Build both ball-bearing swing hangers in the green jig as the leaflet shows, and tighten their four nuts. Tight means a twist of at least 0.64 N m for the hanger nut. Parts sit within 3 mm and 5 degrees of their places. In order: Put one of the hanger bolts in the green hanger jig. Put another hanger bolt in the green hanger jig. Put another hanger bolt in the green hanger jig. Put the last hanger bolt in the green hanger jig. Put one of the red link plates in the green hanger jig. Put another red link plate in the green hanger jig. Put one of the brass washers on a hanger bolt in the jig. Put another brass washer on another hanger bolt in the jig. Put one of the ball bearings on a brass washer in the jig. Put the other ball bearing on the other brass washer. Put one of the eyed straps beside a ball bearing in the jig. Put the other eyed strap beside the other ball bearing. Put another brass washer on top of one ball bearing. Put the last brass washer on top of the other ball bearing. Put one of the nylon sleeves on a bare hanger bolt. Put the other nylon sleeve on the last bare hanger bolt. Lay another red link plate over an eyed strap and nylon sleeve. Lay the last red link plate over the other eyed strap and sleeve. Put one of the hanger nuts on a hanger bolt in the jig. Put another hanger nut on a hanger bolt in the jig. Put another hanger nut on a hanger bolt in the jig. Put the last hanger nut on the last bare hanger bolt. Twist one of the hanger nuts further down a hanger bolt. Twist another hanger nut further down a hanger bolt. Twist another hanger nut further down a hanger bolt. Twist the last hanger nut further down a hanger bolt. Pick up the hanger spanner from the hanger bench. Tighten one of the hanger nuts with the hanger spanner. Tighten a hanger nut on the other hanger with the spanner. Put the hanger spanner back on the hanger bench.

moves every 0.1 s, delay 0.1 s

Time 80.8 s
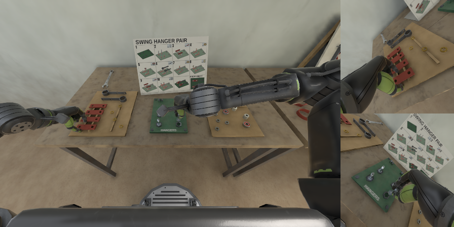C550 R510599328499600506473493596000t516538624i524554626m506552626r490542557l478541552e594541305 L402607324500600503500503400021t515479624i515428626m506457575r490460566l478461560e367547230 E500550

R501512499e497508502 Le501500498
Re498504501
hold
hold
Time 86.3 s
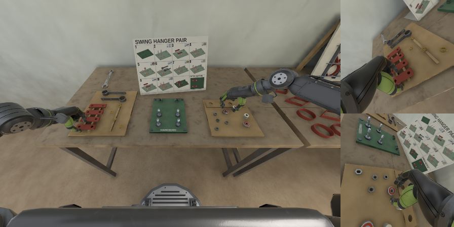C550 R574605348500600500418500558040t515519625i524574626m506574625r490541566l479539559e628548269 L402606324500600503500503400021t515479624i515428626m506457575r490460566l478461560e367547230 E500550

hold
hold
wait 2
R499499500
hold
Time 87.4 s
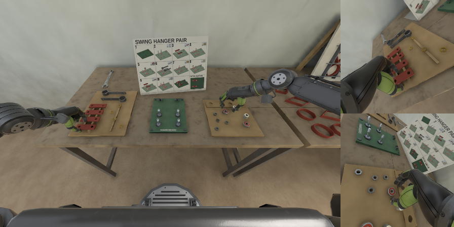C550 R574605348501600500418500558040t515519625i524574626m506574625r490541566l479539559e628548269 L402609324500600503500503400021t515479624i515428626m506457575r490460566l478461560e367547231 E500550

L501511500
L500506500
hold
hold
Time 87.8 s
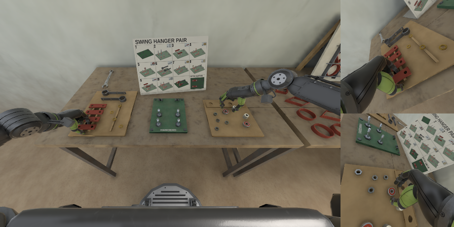C550 R574605348500600500418500558040t515519625i524574626m506574625r490541566l479539559e628548269 L402612325501600504500504400021t515479624i515428626m506457575r490460566l478461560e367548232 E500550

Lt500495500i500506500
hold
Li500506500
Lt500495500i500499500
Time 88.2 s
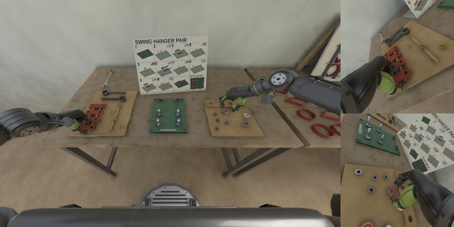C550 R574605348500600500418500558040t515519625i524574626m506574625r490541566l479539559e628548269 L402612324501600503500503400016t515476625i515433626m506457575r490460566l478461560e367548232 E500550

Lt500495500
hold
R500500500 L500501500t500494500
Lt500493500
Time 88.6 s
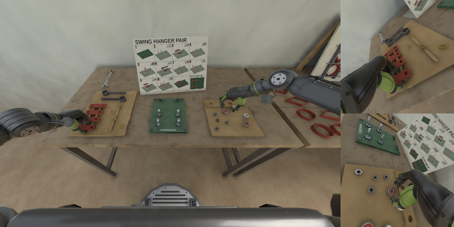C550 R574605348500600500418500558040t515519625i524574626m506574625r490541566l479539559e628548270 L402612324501600503500503400015t515474625i515431626m506456575r490460566l478461560e367548232 E500550

hold
Lt500492499
Lt500494498i500505499m500500499
Lt501490497i501511498m500500497r500499499l501500498
Lt501486496i502516496r500500497l501500497
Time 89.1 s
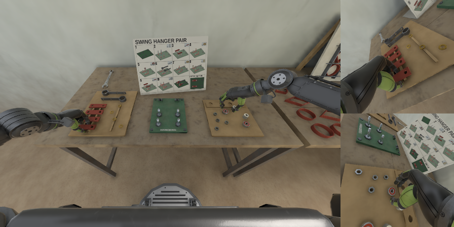C550 R574605348500600500418500558040t515519625i524574626m506574625r490541566l479539559e628548269 L402612324501600503500503400011t515470625i515431626m506456574r490460565l479461560e367548232 E500550

Lt501484495i502516496m500500497
Lm500500497r500500497l501500497
Lm500500497r500500497
Lm500500497l501500498
L500499500m500500497r500500497l500500498
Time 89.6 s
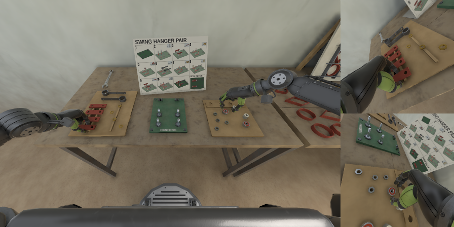C550 R574605348500600500418500558040t515519625i524574626m506574625r490541566l479539559e628548269 L402612324501600503500503400010t515470624i515432625m506456569r490460561l479461555e367548232 E500550

L500497500
L500492500m500500497r500499497l500500498
L500488499
L501490499m500500497l500499498
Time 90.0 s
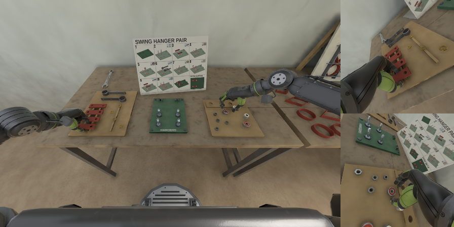C550 R574605348501600500418500558040t515519625i524574626m506574625r490541566l479539559e628548269 L402609324501600503500503400010t515470624i515432626m506456566r491460558l479461553e367547231 E500550

hold
Lm500499498r499499499
hold
L501498500500501500500m500499499l500499499
L510490501500505501500r500499499
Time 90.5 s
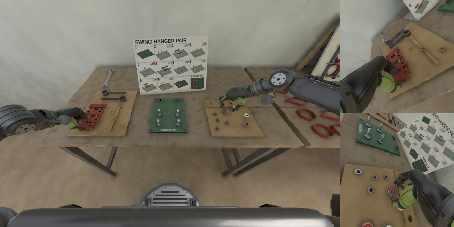C550 R574605348501600500418500558040t515519625i524574626m506574625r490541566l479539559e628548269 L403608324501600503499503400011t515470624i515432626m506455563r490459557l478460552e367547231 E500550

L521481502500509501500
L536481503500514500500
L548486505500519500500
L553489506500521500500
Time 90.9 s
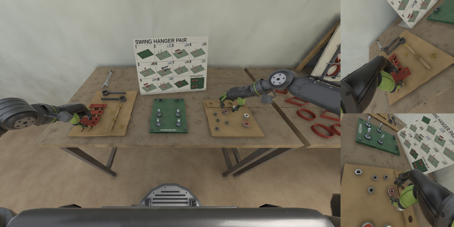C550 R574605348501600500418500558040t515519625i524574626m506574625r490541566l479539559e628548269 L414602326501600503483503402011t515470624i515432626m506455563r490458556l478459551e367550238 E500550

L554490506500522500500
L552491505501522500500
L552491505501522500500
L553492505500522500500e512507546
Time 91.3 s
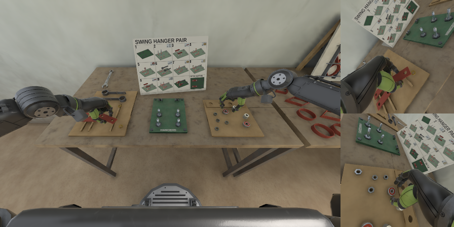C550 R574605348501600500418500558040t515519625i524574626m506574625r490541566l479539559e628548269 L438598328501600504451504413011t515470624i515432626m506455563r490458556l478459551e369556256 E500550

L553493506500521500500e517506548
L553494506500522500500e521509548
R500499499 L553496505500522499500e524508546
L553496505501522499500
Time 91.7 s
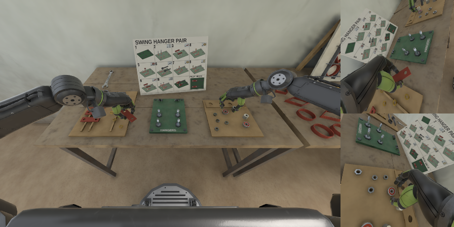C550 R574606348501600500418500558040t515519625i524574626m506574625r490541566l479539559e627549269 L461596331502600503425503433011t515470624i515432626m506455563r490458556l478459551e378559277 E500550

L553496505501522500500
L553497505501521500500
L553499505500521500500
L552500505500521500500
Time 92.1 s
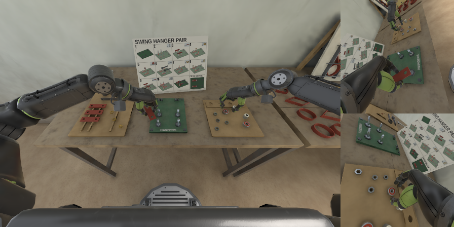C550 R574605348500600500418500558040t515519625i524574626m506574625r490541566l479539559e627548269 L485595333503600503408504461011t515470624i515432626m506455563r490458556l478459551e394561295 E500550

L552500505501522500500
L548501505501520500500e544500527
L540502504501517500500
L524509502501510499500
